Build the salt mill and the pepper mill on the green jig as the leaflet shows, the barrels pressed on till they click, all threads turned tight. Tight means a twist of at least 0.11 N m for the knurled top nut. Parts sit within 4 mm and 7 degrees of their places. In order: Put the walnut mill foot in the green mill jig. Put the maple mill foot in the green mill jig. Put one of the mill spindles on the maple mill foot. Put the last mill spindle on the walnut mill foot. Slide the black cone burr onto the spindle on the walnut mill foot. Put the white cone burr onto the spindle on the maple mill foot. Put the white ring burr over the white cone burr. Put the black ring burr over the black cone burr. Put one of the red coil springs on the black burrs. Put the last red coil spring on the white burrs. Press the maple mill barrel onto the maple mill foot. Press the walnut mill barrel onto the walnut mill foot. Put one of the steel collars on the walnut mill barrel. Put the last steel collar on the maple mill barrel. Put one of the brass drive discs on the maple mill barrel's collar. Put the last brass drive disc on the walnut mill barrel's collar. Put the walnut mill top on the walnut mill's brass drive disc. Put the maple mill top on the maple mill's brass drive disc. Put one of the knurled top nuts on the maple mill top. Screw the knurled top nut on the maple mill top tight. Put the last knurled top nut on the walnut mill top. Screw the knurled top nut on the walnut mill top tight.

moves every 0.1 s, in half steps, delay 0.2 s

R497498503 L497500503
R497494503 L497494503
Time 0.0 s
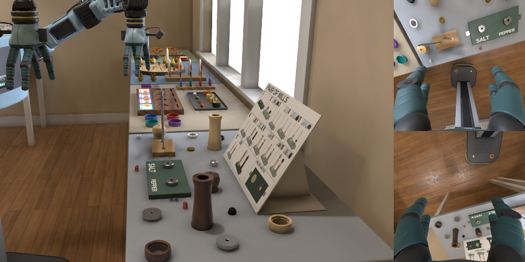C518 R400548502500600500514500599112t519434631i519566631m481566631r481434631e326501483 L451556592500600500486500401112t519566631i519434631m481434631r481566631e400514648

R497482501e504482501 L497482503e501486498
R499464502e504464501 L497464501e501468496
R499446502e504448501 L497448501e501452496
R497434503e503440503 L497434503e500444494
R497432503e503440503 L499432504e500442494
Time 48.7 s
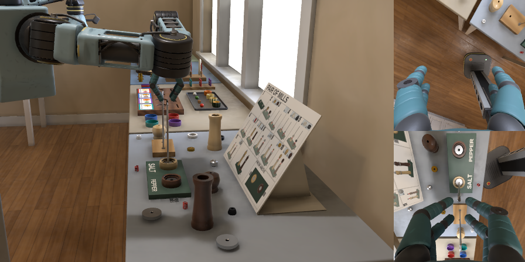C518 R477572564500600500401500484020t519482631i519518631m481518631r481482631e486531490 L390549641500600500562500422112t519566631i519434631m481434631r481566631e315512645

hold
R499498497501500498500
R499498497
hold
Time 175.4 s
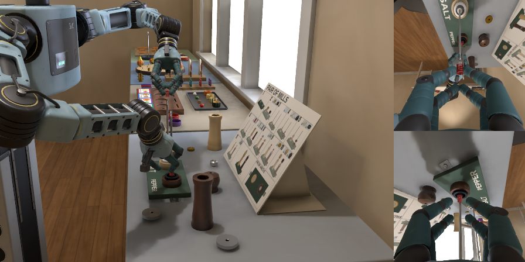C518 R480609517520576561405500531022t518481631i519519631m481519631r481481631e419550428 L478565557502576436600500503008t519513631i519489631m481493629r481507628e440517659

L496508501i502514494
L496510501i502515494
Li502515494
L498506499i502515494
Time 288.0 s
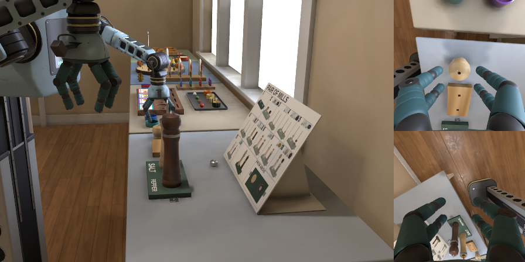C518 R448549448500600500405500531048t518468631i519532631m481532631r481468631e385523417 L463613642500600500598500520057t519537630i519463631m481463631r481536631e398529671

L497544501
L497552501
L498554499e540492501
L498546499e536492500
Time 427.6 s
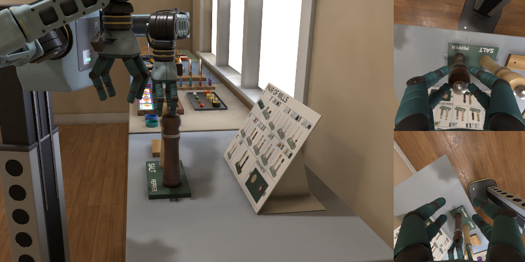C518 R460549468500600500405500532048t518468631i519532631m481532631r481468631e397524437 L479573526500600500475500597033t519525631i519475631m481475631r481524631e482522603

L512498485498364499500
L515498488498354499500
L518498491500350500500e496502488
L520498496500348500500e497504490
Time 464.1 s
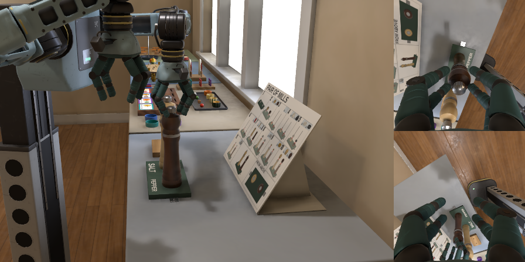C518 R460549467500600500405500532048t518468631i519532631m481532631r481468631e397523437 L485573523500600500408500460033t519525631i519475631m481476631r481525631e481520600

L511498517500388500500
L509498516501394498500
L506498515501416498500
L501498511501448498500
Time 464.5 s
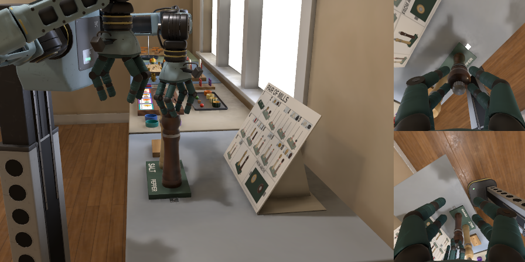C518 R461549467500600500405500532048t518468631i519532631m481532631r481468631e397523437 L487573525500600500438500421033t519524631i519475631m481476631r481524631e481520601

hold
hold
hold
hold
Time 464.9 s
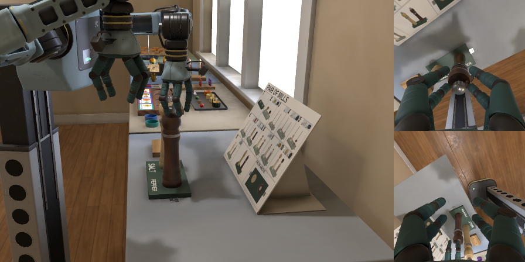C518 R460549468500600500405500532048t518468631i519532631m481532631r481468631e397523437 L487573526500600501464501407033t519524631i519475631m481476631r481524631e482520602

Lt500496500i500503500m500504500r500496500
Lt500493500i500507500m500507500r500493500
Lt500491497i500513497m500514496r500486496
Lt500494500i500504500m500505500r500495500
Lt500496500i500503500m500499500r500501500
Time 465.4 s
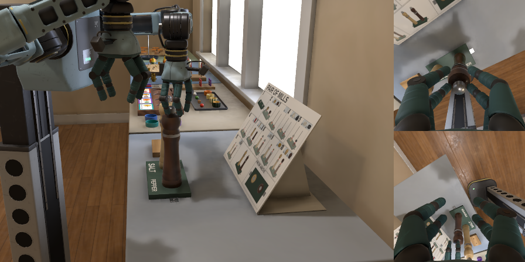C518 R461549468500600500405500532048t518468631i519532631m481532631r481468631e397523437 L487573526500600501465501406027t519521631i519478631m481478631r481521631e482520603

Lt500498501i500502501r500501500
Lt500498500i500503501
Lt500496498i500506498m500510497r500490497
Lt500487494i500519491m500524490r500477490
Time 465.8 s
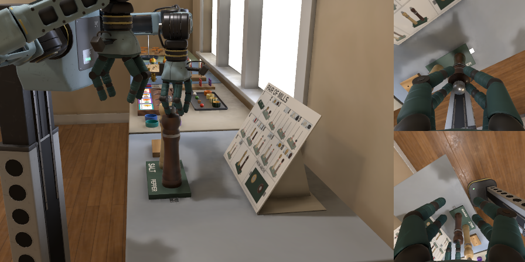C518 R460549468500600500405500532048t518468631i519532631m481532631r481468631e397523437 L487573526500600501464501407013t519514631i519485631m481480631r481519631e482520602

Lt500480489i500529482m500535481r500466481
Lt500482490i500526482m500535479r500465479
Lt500489494i500516490m500529484r500470484
Lt500497498i500507496m500520491r500479491
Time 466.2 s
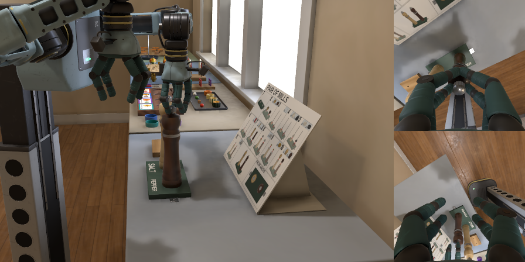C518 R461549468500600500405500532048t518468631i519532631m481532631r481468631e397523437 L487573526500600501464501407000t519506627i519495626m481483630r481516630e482520602

Lt500503501i500497501m500511496r500489496
Lt500508503i500489503m500503499r500497499
Li500490503r500496499
Lt500498500i500503499m500514495r500486495
Lt500486493i500520489m500528486r500472486
Lt500480489i500529482m500536479r500464479
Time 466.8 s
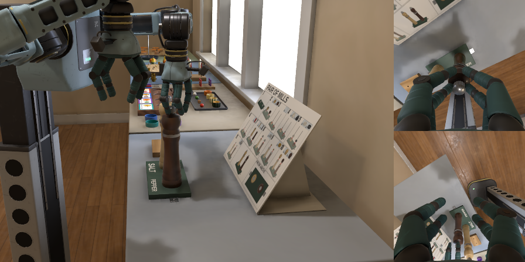C518 R461549467500600500405500532048t518468631i519532631m481532631r481468631e397523437 L487573526500600501464501407009t519513630i519487629m481482631r481518631e482520603

Li500522486r500465479
Lt500491495i500514492m500529484r500471484
Lt500498499i500505498m500521491r500480491
Lt500504502i500496502m500511496r500489496
Lt500509503i500488504m500503499r500497499
hold
Lt500498499i500502499m500514495r500486495
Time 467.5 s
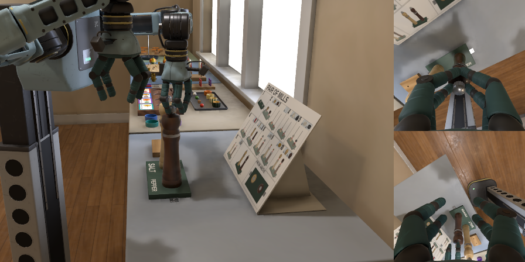C518 R461549468500600500405500532048t518468631i519532631m481532631r481468631e397523437 L487573526500600501464501407000t519509628i519494626m481482631r481517631e482520603

Lt500485493i500520489m500528486r500472486
Lt500479489i500529482m500536479r500464479
Lt500485492i500522486r500465479
Lt500492496i500513493m500530485r500471485
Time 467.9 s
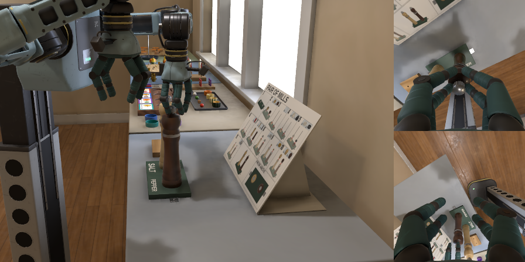C518 R461549468500600500405500532048t518468631i519532631m481532631r481468631e397523437 L487573526500600501464501407000t519508627i519493626m481482631r481516631e482520603

Lt500498499i500504498m500521491r500480491
Lt500504502i500495502m500512496r500489496
Lt500509504i500488505m500504499r500497499
Lm500504499
Lt500498499i500502499m500515494r500486494
Lt500485493i500520489m500528486r500472486
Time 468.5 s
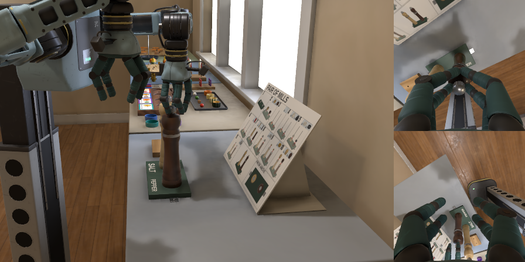C518 R461549468500600500405500532048t518468631i519532631m481532631r481468631e397523437 L487573526500600501464501407002t519510628i519492627m481482631r481517631e482520603

Lt500479489i500529482m500536479r500464479
Lt500485492i500522486r500465479
Lt500492495i500513492m500529484r500471484
Lt500498499i500505498m500521491r500480491
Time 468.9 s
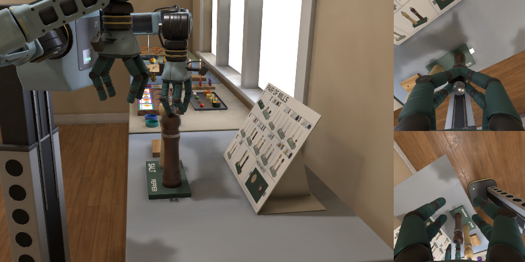C518 R461549467500600500405500532048t518468631i519532631m481532631r481468631e397523437 L487573526500600501464501407000t519506626i519496625m481483631r481516630e482520603

Lt500504502i500495502m500511496r500489496
Lt500509504i500488505m500503499r500497499
hold
Lt500498499i500502499m500514494r500486494
Lt500485492i500520489m500528486r500472486
Lt500479488i500529482m500536479r500465479
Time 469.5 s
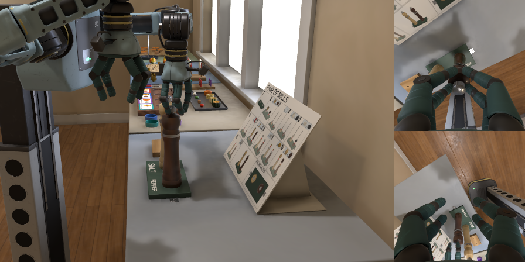C518 R461549468500600500405500532048t518468631i519532631m481532631r481468631e397523437 L487573526500600501464501407010t519514630i519487628m481482631r481517631e482520603

Lt500485492i500522487
Lt500492496i500513493m500529485r500471485
Lt500498500i500504498m500521491r500480491
Lt500504502i500495502m500511496r500489496
Lt500509504i500488505m500503499r500497499
L497498501500508500500
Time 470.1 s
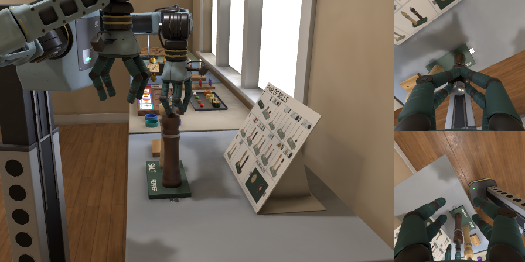C518 R461549467500600500405500532048t518468631i519532631m481532631r481468631e397523437 L487573526500600501464501407000t519507626i519496625m481483630r481516630e482520603

L496498499500518500500t500498499i500502499m500514495r500486495
L496498499500524500500t500485493i500520490m500528487r500473487
L496498499500528500500t500479489i500529482m500536479r500465479
L496498499500528500500i500522486
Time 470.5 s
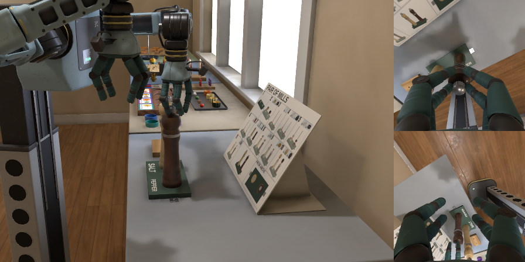C518 R461549468500600500405500532048t518468631i519532631m481532631r481468631e397523437 L487573526500600501461501408011t519514630i519487629m481482631r481517631e481520602

L496498499500530500500t500491495i500514492m500529484r500471484
L494498498500530500500t500498499i500505498m500521491r500479491
L494498498499530502500t500504502i500495502m500511496r500489496
L496500499499524502500t500509504i500488504m500503499r500497499
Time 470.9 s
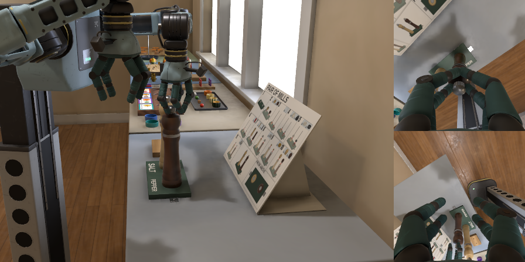C518 R460549468500600500405500532048t518468631i519533631m481532631r481468631e397523437 L487573525500600501447501415000t519506626i519496625m481483630r481516630e481520602

L499500504500492500500i500489504
Lt500505502
Lt500501500i500498501
Lt500499500
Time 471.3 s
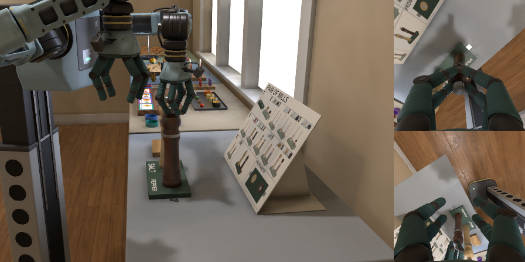C518 R460549467500600500405500532048t518468631i519532631m481532631r481468631e397523437 L487573525500600501438500422010t519514630i519487628m481482631r481517631e481520601

Li500501500
Lt500490496i500514495m500518493r500482493
L499498504500502500500t500482491i500526486m500530484r500470484
L497498501500512500500t500480489i500529482m500536479r500465479
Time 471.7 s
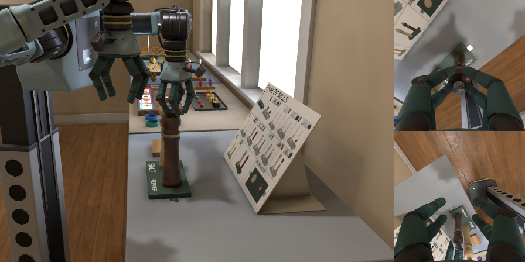C518 R460549468500600500405500532048t518468631i519532631m481532631r481468631e397523437 L487573525500600501443501418013t519514630i519485629m481482631r481517631e481520601

L496498501500522500500t500486492i500521486
L494498498500530500500t500493497i500512494m500527487r500473487
L494498498500530500500t500499500i500503499m500518493r500482493
L496498501500522500500t500506502i500493502m500508497r500492497
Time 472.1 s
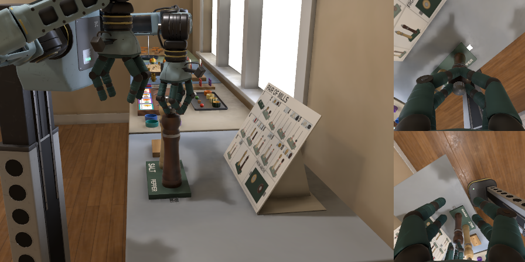C518 R461549467500600500405500532048t518468631i519532631m481532631r481468631e397523437 L487573525500600501439501421000t519506626i519496625m481483630r481516630e481520601

Lt500509503i500489504m500503499r500496499
Lt500507503m500504499r500496499
Lt500494498i500508497m500519493r500481493
Lt500482491i500524486m500532483r500469483
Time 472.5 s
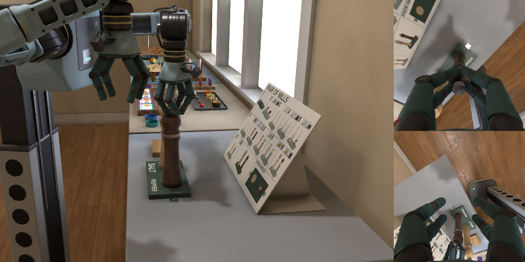C518 R460549467500600500405500532048t518468631i519532631m481532631r481468631e397523437 L486573524500600501429501429004t519511628i519491627m481482631r481517631e481520601

Lt500480489i500529482m500536479r500464479
Lt500487493i500519488m500535480r500465480
L497498501498506499500t500494497i500510495m500526487r500473487
L496498501498518499500t500501500i500501500m500517493r500482493
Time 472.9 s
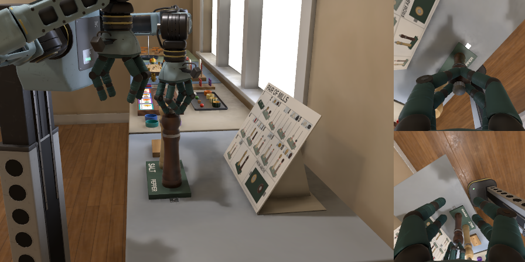C518 R461549468500600500405500532048t518468631i519532631m481532631r481468631e397523437 L486573525500600501429501430000t519506626i519496625m481483631r481517631e481520601

L496498501500524500500t500507502i500492503m500508497r500492497
L496498501500520500500t500509504i500488504m500504499r500496499
Lt500505503i500492503m500507498r500493498
Lt500492497i500510495m500522491r500478491
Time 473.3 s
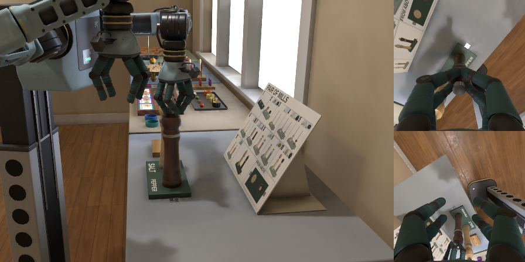C518 R460549468500600500405500532048t518468631i519532631m481532631r481468631e397523437 L486573524500600500424501434000t519509627i519494626m481482631r481517631e481520601

Lt500481490i500526485m500534482r500466481
Lt500481489i500527483m500536479r500464478
Lt500489494i500517490m500532482r500468481
Lt500496498i500508496m500524488r500476488
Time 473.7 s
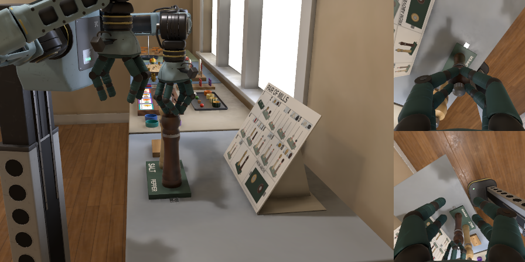C518 R461549467500600500405500532048t518468631i519532631m481532631r481468631e397523437 L486573524500600501421501438000t519506626i519496625m481483631r481516631e481520600

L497498503500506500500t500502501i500499501m500515494r500485494
L495498502500516500500t500508503i500489504m500505498r500495498
L494498500500526500500t500509504i500488505m500503499r500497499
L494500500500530500500t500502501i500496502m500509497r500490497
L494500500500528500500t500489495i500515493m500524489r500476489
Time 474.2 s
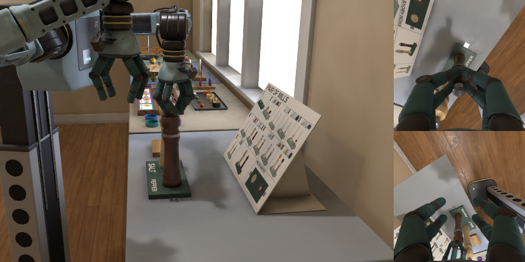C518 R460549467500600500405500532048t518468631i519533631m481532631r481468631e397523437 L486573524500600501420501441000t519509628i519493626m481483631r481517631e481520601

Lt500479488i500529482m500535479r500465479
L497498503t500482490m500535479
Lt500490495i500516490m500531483r500469482
Lt500496498i500507496m500522489r500478489
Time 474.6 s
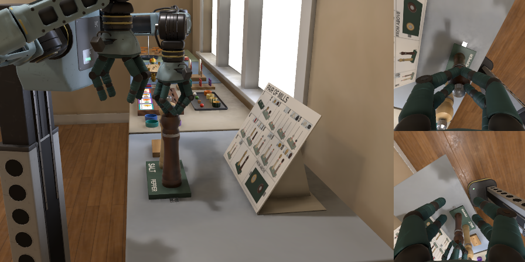C518 R460549467500600500405500532048t518468631i519532631m481532631r481468631e397523437 L485573524500600501412501453000t519506626i519496625m481484630r481515630e481520600

Lt500503502i500498501m500513495r500487495
Lt500509504i500488505m500503499r500497499
Li500488504m500503499r500497499
L495498502500512500500t500504501i500494502m500506498r500494498
L494498500500524500500t500490496i500513494m500521491r500479491
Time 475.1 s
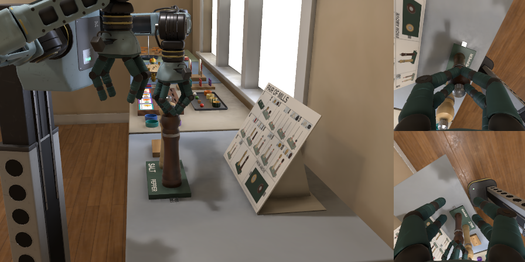C518 R461549468500600500405500532048t518468631i519532631m481532631r481468631e397523437 L485573524500600500411500454001t519510628i519493626m481483631r481516631e481520600

L494498500500524500500t500480490i500528485m500533482r500467482
Lt500481489i500527483m500534479r500466479
L497498503500508500500t500488493i500517489m500532481r500468481
Lt500493497i500510495m500513493r500487493
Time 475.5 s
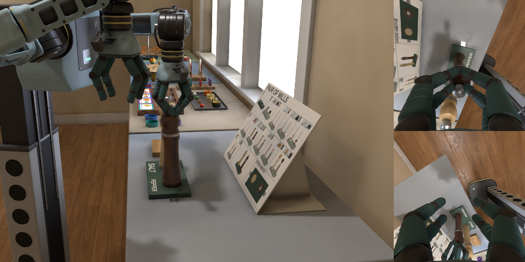C518 R461549467500600500405500532048t518468631i519532631m481532631r481468631e397523437 L485573523500600501407500462000t519506627i519495625m481484630r481515630e481520600

Lt500500501i500501500m500504499r500496498
Lt500512504i500486505m500490504r500509504
Lt500512504
Lt500512503i500486504m500488503r500512503
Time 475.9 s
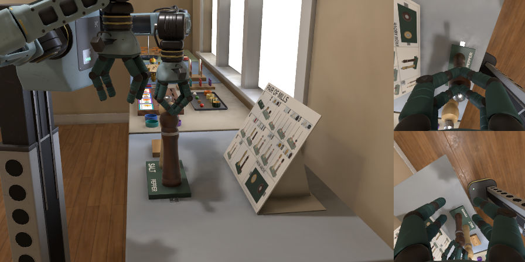C518 R460549467500600500405500532048t518468631i519533631m481532631r481468631e397523437 L485573523500600501406500465000t519507627i519495625m481494627r481505627e481520600

Lt500510501i500488502m500488502r500514502
Lt500508500i500490501m500489501r500513501
Lt500505500i500494501r500509501
hold
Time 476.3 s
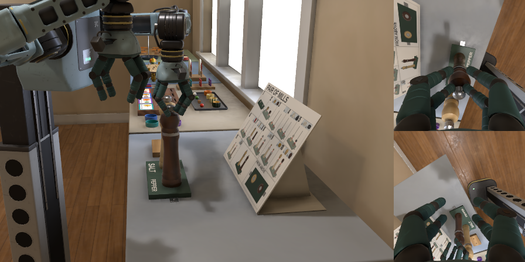C518 R460549468500600500405500532048t518468631i519532631m481532631r481468631e397523437 L485573523500600501406500465024t519521631i519481630m481482630r481517630e481520600

L499500502500492500500t500500501m500499500r500501500
L502500505501470498500t500499500
L506500508501440498500
L511498512499402497500i500501500
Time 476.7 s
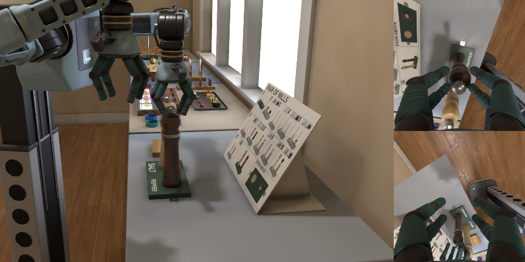C518 R461549467500600500405500532048t518468631i519532631m481532631r481468631e397523437 L485573523500600501407500464035t519526631i519475631m481475631r481525631e481520600

L512498515498384499500t500499500m500501500
L509498516498390499500
L507500515500414500500
L503500510500448500500
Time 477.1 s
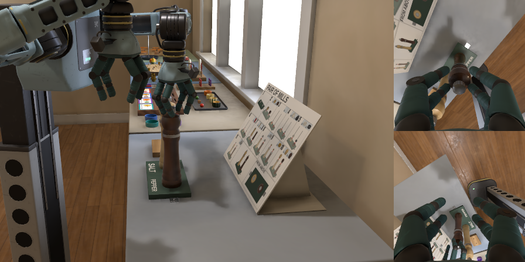C518 R460549468500600500405500532048t518468631i519532631m481532631r481468631e397523437 L486573525501600501437501422033t519524631i519475631m481476631r481524631e481520602

L500500506500474500500
hold
hold
hold
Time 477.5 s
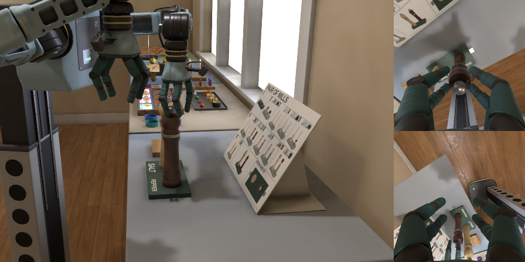C518 R461549468500600500405500532048t518468631i519532631m481532631r481468631e397523437 L487573526500600501463501407032t519524631i519476631m481476631r481524631e481520602

Lt500496500i500503500m500503500r500497500
Lt500493500i500507500m500507500r500493500
Lt500492498i500513497m500513497r500487497
L497498501t500495500i500505500m500504500r500495500
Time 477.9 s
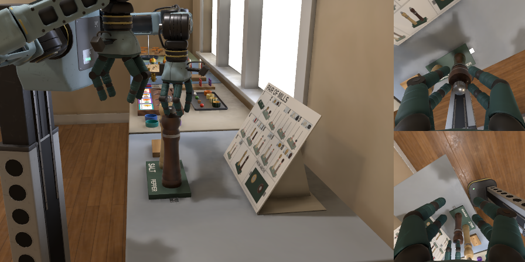C518 R460549468500600500405500532048t518468631i519532631m481532631r481468631e397523437 L487573526500600501464501407026t519521631i519478631m481478631r481522631e482520603

Lt500496500i500503500m500499500r500501500
Li500502502m500498501
Lt500498499i500504499m500505498r500494498
Lt500490495i500517492m500520492r500480492
Lt500481490i500529483m500533483r500467483
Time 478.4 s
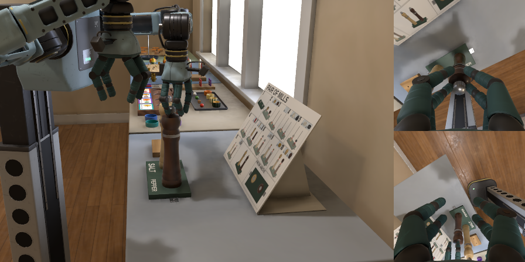C518 R460549468500600500405500532048t518468631i519532631m481532631r481468631e397523437 L487573526500600501464501407014t519515631i519485631m481481631r481520631e481520602

Lt500480489i500529481m500536479r500464479
Lt500486493i500520487m500534481r500466481
Lt500493497i500511494m500526488r500475488
Lt500499500i500502499m500517494r500484494
